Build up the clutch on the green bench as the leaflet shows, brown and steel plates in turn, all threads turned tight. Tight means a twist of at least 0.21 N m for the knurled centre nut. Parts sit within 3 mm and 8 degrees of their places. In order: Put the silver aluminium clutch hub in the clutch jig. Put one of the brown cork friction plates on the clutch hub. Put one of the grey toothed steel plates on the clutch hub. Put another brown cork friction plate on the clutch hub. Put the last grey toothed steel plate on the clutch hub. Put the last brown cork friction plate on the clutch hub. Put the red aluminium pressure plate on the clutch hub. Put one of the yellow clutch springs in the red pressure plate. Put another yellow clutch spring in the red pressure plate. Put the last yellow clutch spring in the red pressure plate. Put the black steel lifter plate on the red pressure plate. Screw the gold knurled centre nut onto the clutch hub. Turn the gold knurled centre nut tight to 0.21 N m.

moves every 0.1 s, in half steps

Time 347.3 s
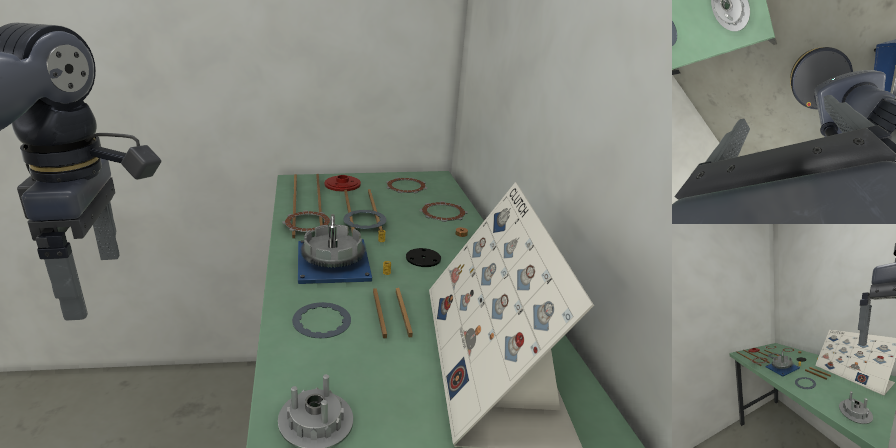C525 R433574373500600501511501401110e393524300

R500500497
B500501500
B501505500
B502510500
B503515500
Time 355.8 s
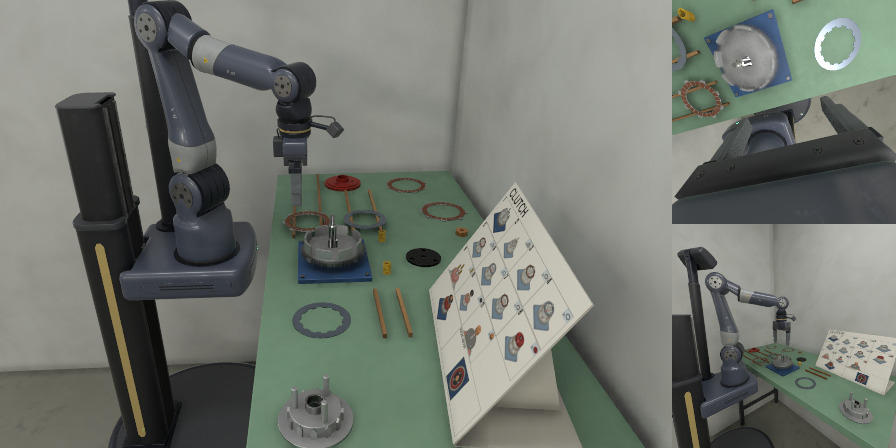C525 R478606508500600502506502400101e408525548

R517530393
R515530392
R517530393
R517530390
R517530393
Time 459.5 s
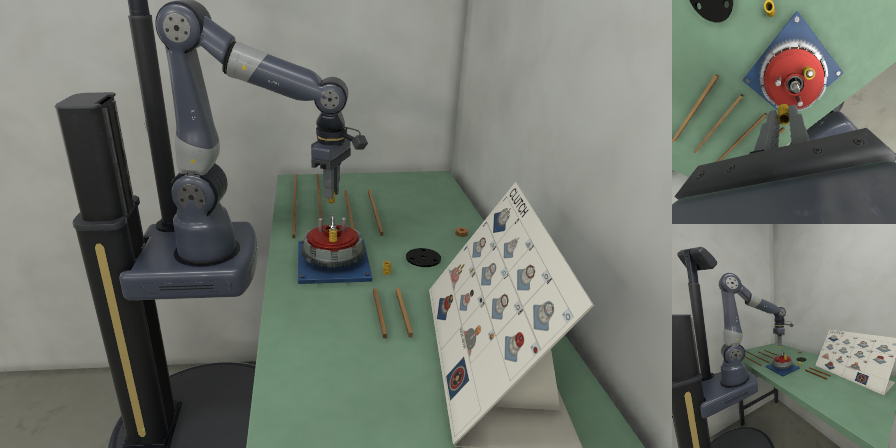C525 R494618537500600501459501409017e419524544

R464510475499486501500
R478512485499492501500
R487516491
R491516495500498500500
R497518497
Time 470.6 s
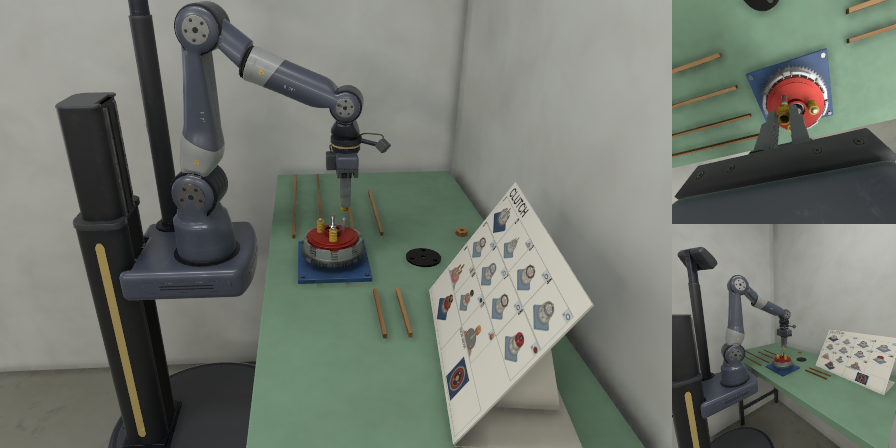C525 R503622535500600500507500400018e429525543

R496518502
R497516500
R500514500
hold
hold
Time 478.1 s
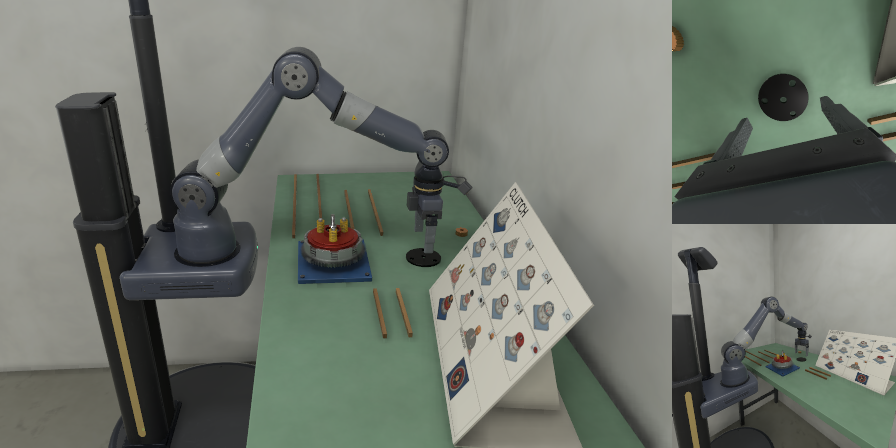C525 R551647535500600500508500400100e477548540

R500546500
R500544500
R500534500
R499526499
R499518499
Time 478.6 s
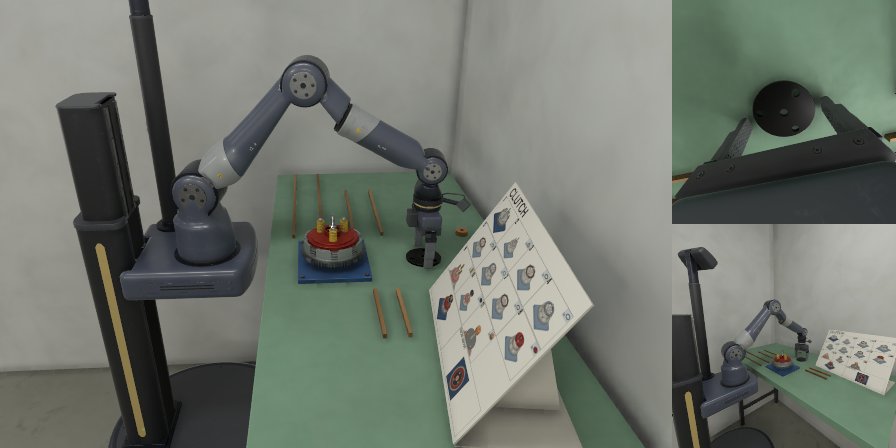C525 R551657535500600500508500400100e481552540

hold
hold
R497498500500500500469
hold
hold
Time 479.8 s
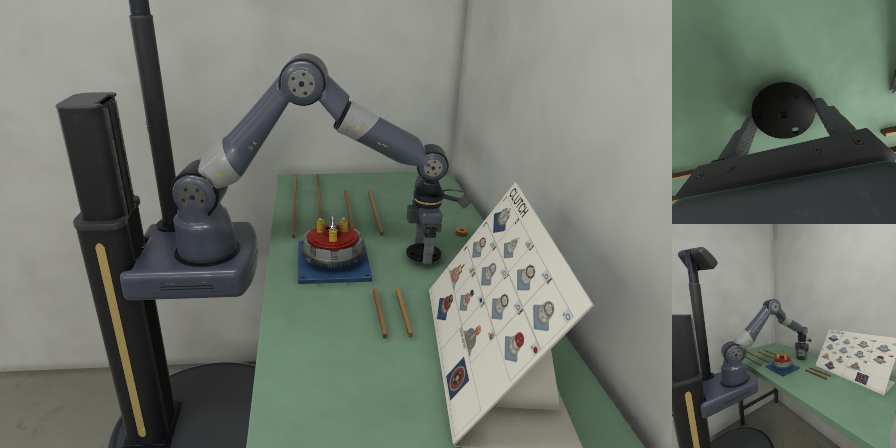C525 R551654535499600500507500400085e480550540

R499408499499524499500
R496400499500528500500
R480406498500530500500
R460422496500530500500
R433444496500528500500
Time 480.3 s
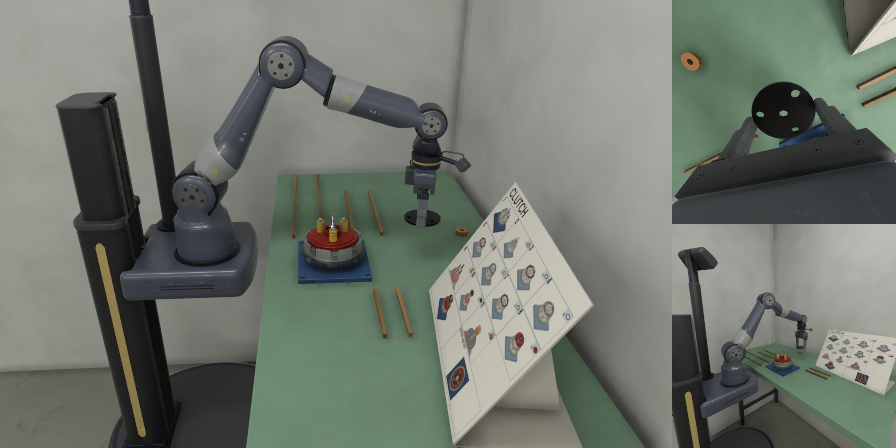C525 R547629535500600500480500402085e469541540

R411460494500528500500
R399474492500530500500
R396480492500530500500
R396486492500528500500
R393488492500528500500
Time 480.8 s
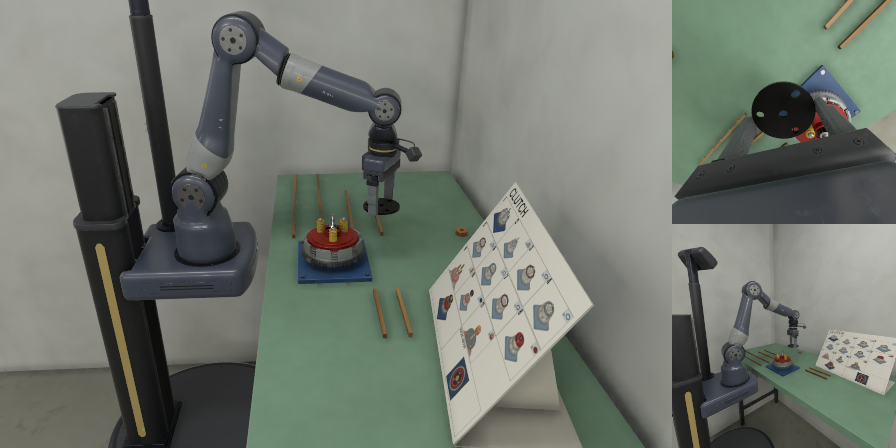C525 R524623533500600500456500410085e445529541

R399492492499528501500
R406496493500526503500
R423498495501522501500
R442500495500516500500
R463506496499510501500
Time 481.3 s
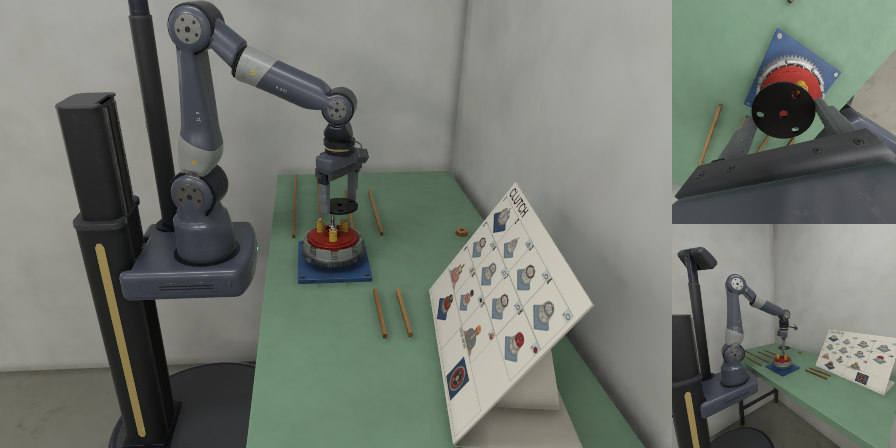C525 R500622531500600500437500423085e425525542

R480510498
R493512499500502500500
R499512499
hold
hold
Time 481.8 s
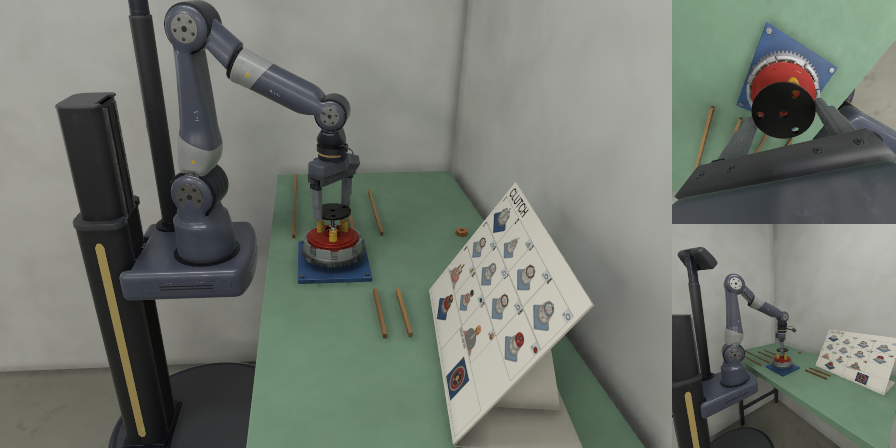C525 R496625531500600500434500425085e424525543

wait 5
R500500500
hold
hold
R501498499
hold
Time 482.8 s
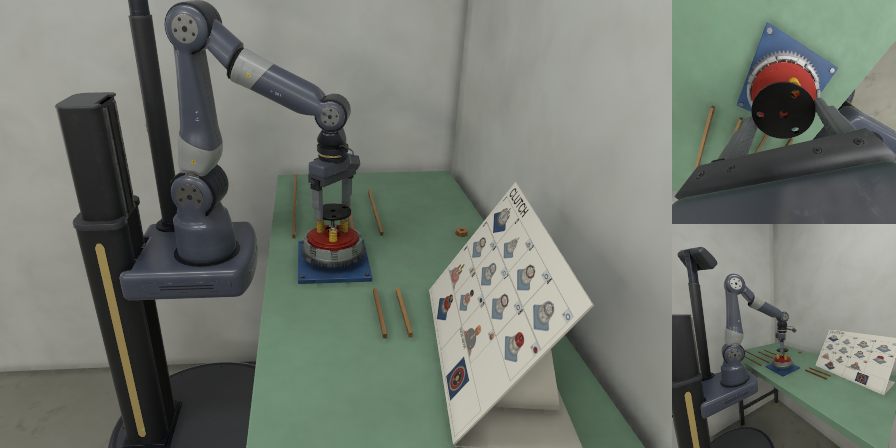C525 R496625531500600500434500425085e424525542

hold
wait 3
R499500499
R497504497
R497506497500502500500
R499506499
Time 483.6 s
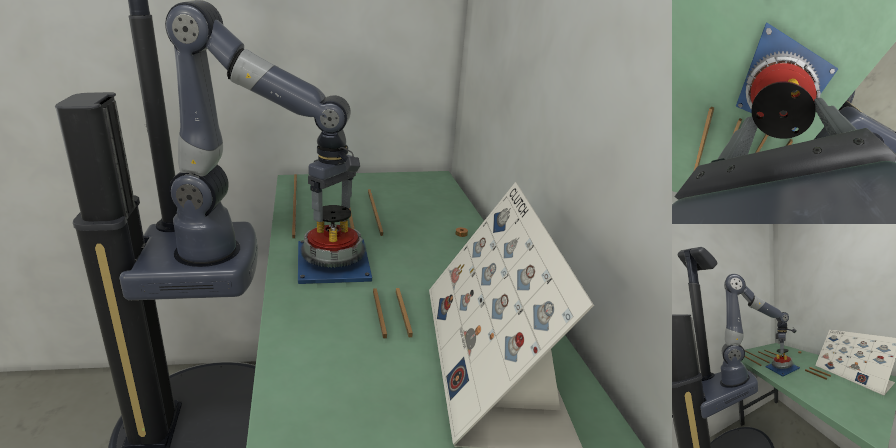C525 R496626531500600500433500425085e425525542

R500506500
R500508500
R499508499
R499508499
R499508501
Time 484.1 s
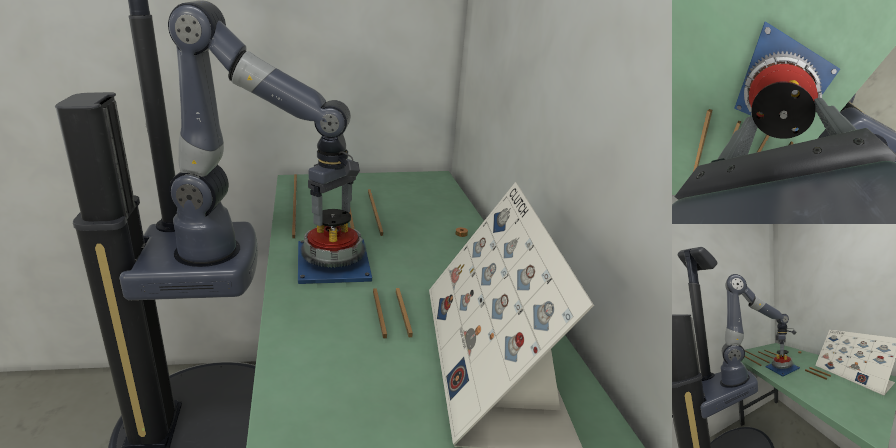C525 R496629530500600500433500426085e426525542

R499508501
R499508499
R500508497
R500508500
R500506500
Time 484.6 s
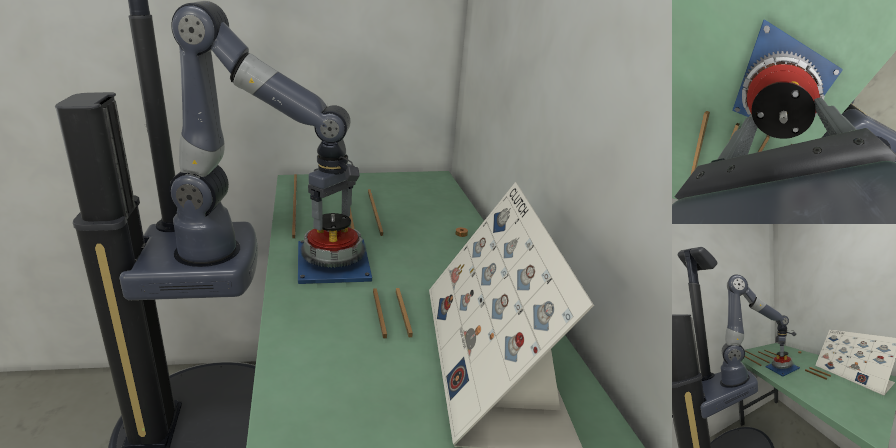C525 R496632531500600500433500426085e428525542

R499504499
R499502499
R499502499500500500510
R499502499500500500507
hold
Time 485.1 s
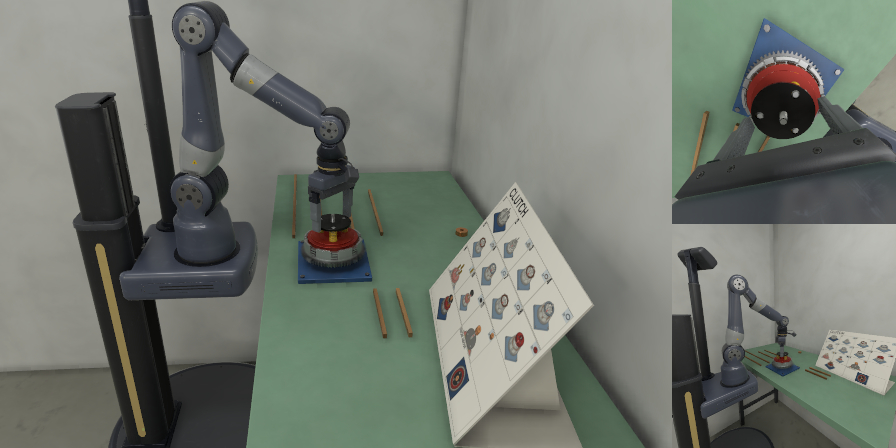C525 R496632531500600500433501426095e428525542

hold
hold
hold
R500488500
R500474500500500500460
R506456503500496500460
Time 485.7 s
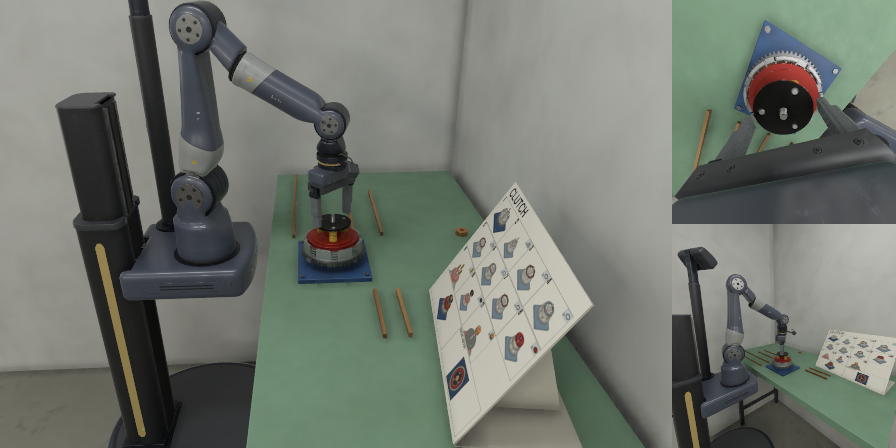C525 R496629531500600500433500425086e426525542

R514450505500492500460
R532464513500486500462
R552486520500478500500
R568500527500470500500
R578504533500464500500
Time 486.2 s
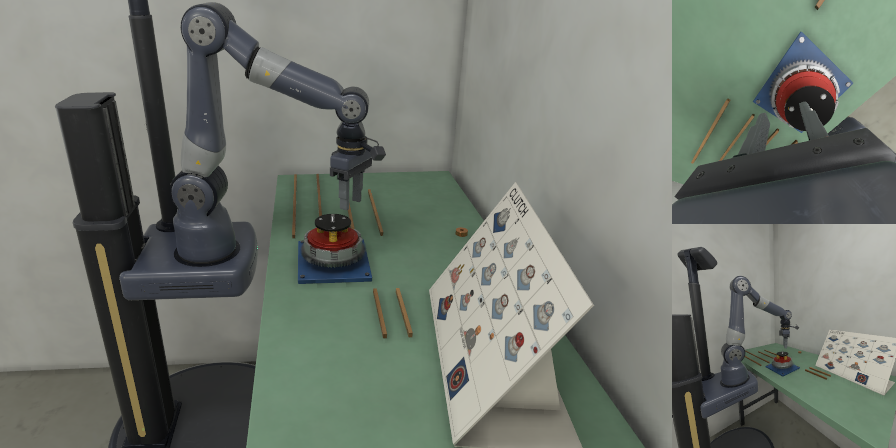C525 R509622536500600500450500413044e432526542

R581508536500462500500
R582512535500462500500
R582516535500462500500
R578520533501464499500
R579524535501462499500
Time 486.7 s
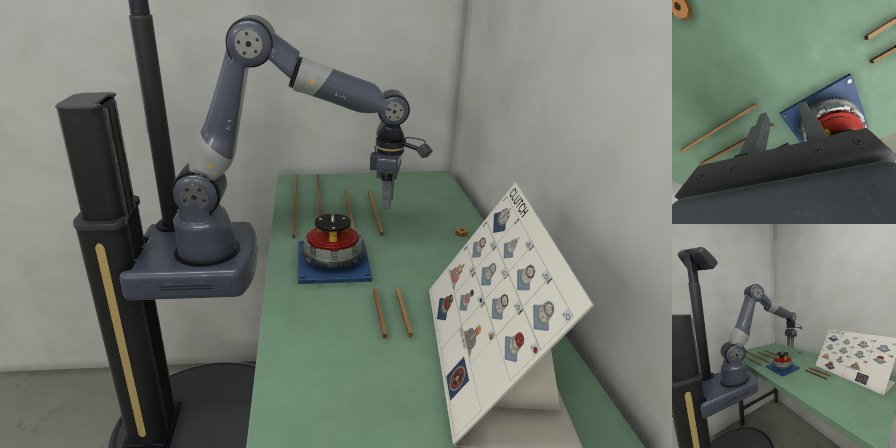C525 R529626545500600500480499402044e453532544

R578524533501462499500
R579526535501462499500
R576526532500462500500
R576528532500462500500
R576528532501464499500
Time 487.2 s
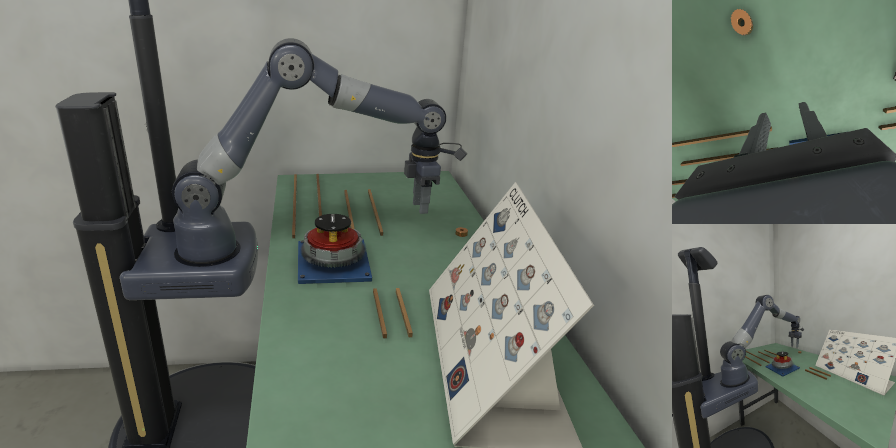C525 R553634556499600499520500402044e473544549

R578526533501464499500
R578526533501462499500
R578526533501462499500
R574526532501464499500
R563522528501468499500
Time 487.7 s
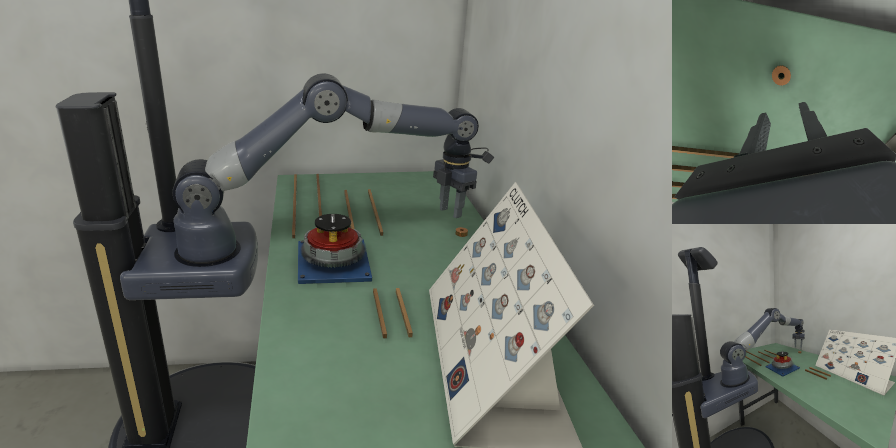C525 R572641564500600500550500413044e491564554

R550516522501476499500
R535510513499484499500
R520506508499490499500
R509500502
hold
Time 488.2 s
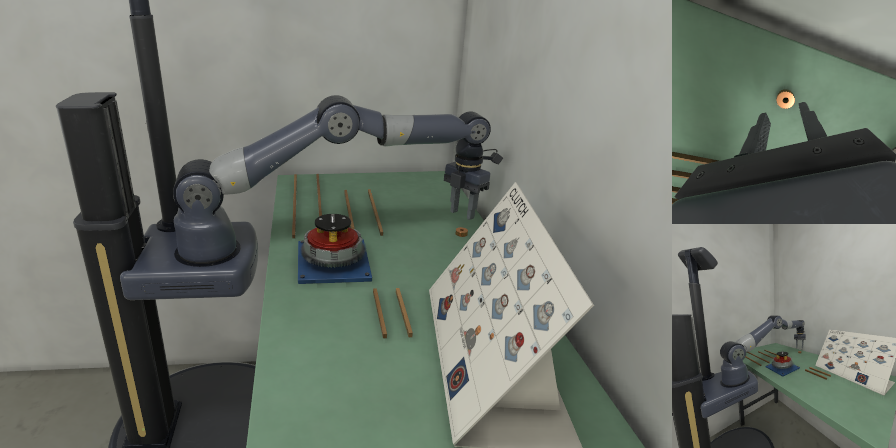C525 R581644568500600499562500421044e498577556

R499498499
hold
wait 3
R497496497
hold
hold
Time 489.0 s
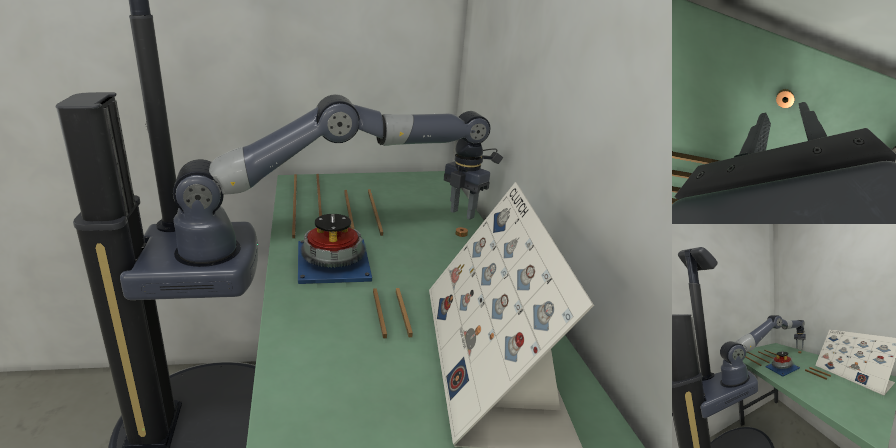C525 R581644568500600499562500421044e498577556

hold
R499510499
R501520499
R503536497500498500500
R503544497
R500544497
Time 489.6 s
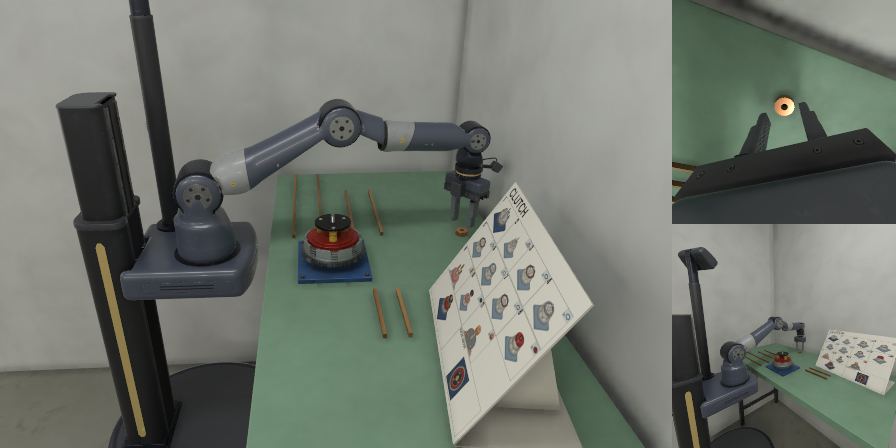C525 R582651568500600499562500422044e499580556

R500532497
R499524499
R499518499
R499510499
hold
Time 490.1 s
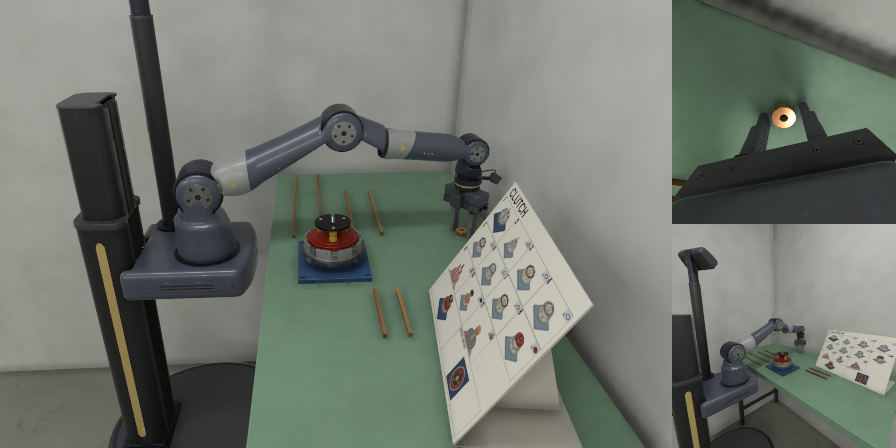C525 R582658567500600499562500422044e500582556

hold
R499496499501500499472
hold
hold
hold
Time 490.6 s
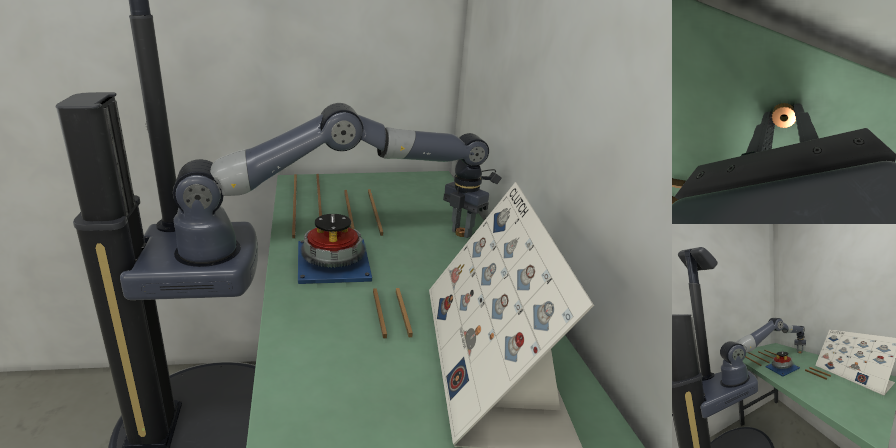C525 R582657567500600500562500422031e500582556

hold
hold
R497488500
R497472500
R496446499500498500500
R488428495500494500500
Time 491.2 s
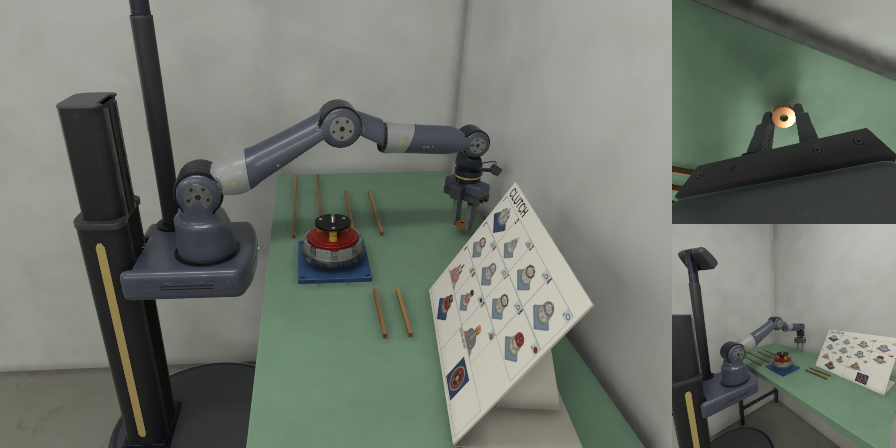C525 R582650567500600500563500423030e499580556

R472428486500486500500
R454442479501478501500
R439458474501472501500
R429468468500466500500
R425474466500464500500
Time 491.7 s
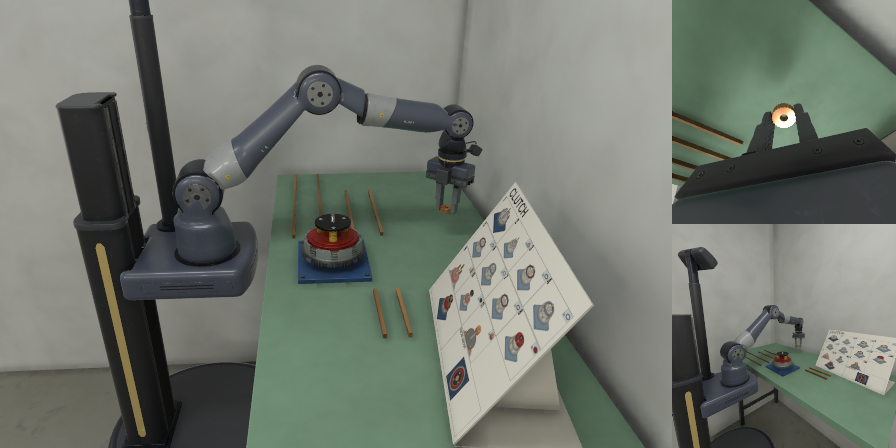C525 R567637561501600500581500441030e487559552

R424474468500464500500
R424474468499464501500
R425472466499462501500
R425472466501462501500
R424472468501462501500
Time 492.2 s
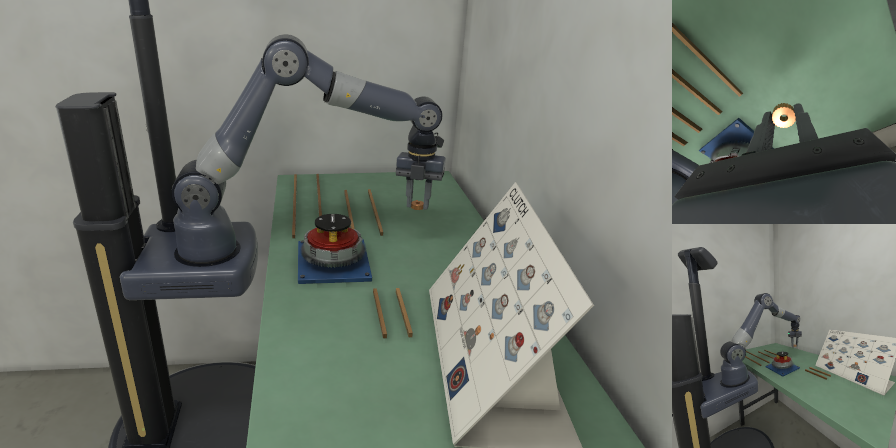C525 R547631552500600500596500472030e470542548

R424472468500462500500
R425474469500464500500
R425474466499464501500
R425474466499462501500
R426476468501464501500
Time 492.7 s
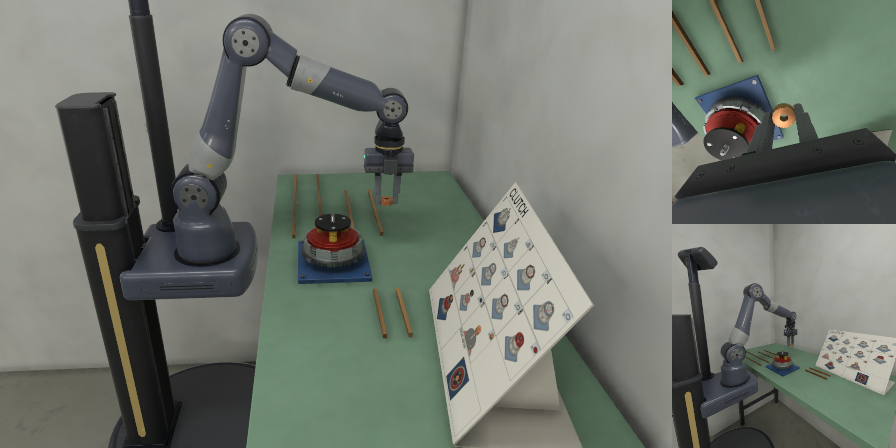C525 R528625544500600500600500504030e452532544

R424478468501464501500
R424482468500462500500
R422486467500462500500
R425492466501464501500
R428496469499466501500
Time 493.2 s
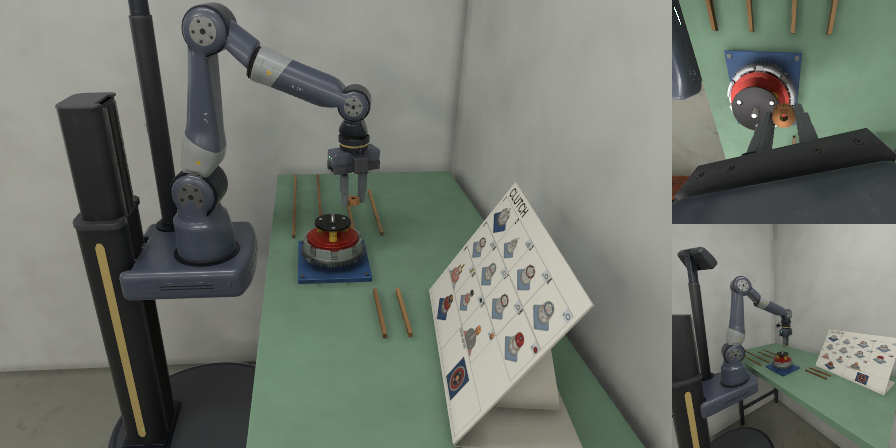C525 R508621535500600501593499538030e433526542

R439498474499470501500
R452500478500478500500
R470506486500486500500
R481512491500492500500
R493516496
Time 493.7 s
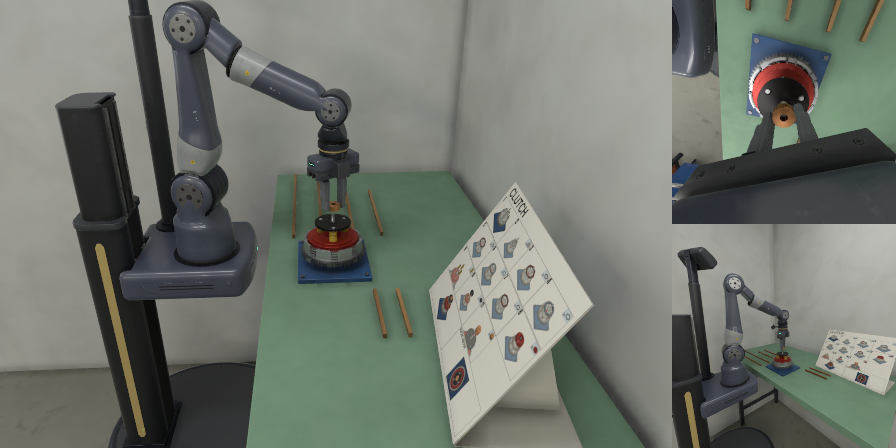C525 R496623530500600500584500555030e423525543

R499514499500498500500
hold
R499502499
hold
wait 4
R501500501
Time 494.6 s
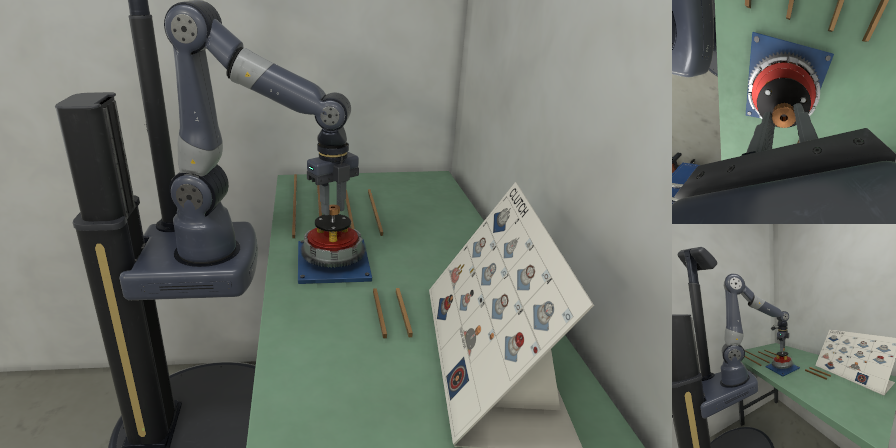C525 R496625530500600500583500555030e424525542

hold
hold
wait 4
R499502499
R497506497
R497508497
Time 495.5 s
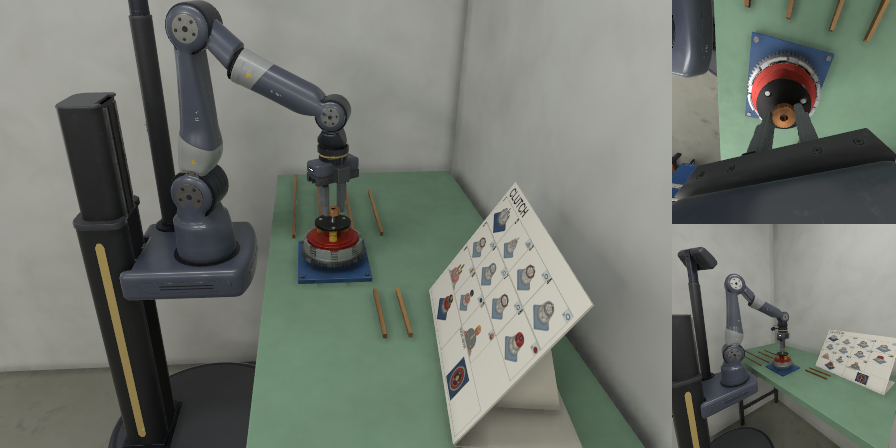C525 R496626530500600500583500555030e425525542

R499508499
R500510500
R500510500
R499508499
R499508499
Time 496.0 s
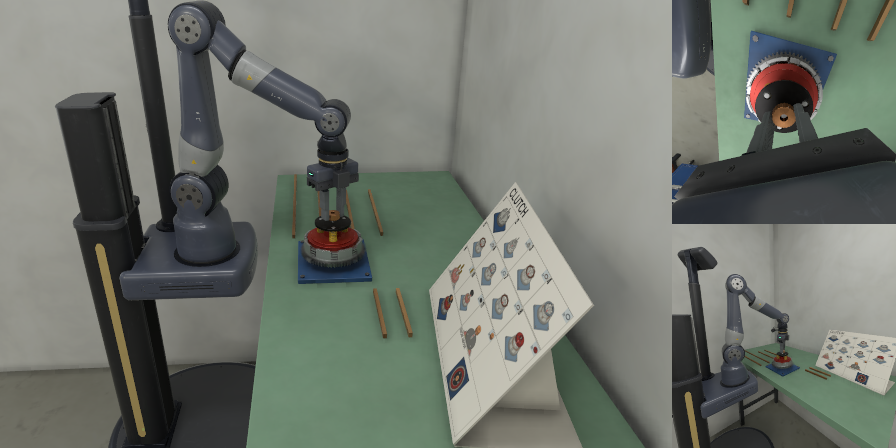C525 R496628530500600500583500555030e426525542

R500506500
hold
hold
R500502497
hold
R500500500
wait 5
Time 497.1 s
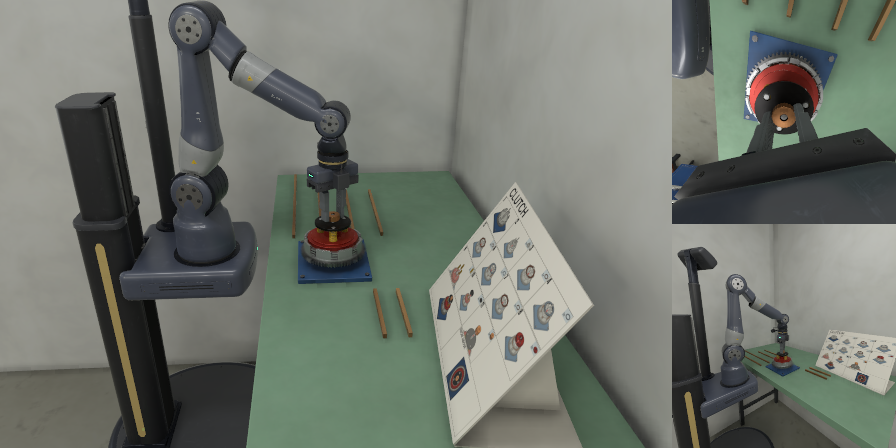C525 R496629530500600500583500555030e426525542

R500500497500544500500
R500500497500590500500
R500500497500606500500
R501500499500606500500
R501500499499608501500
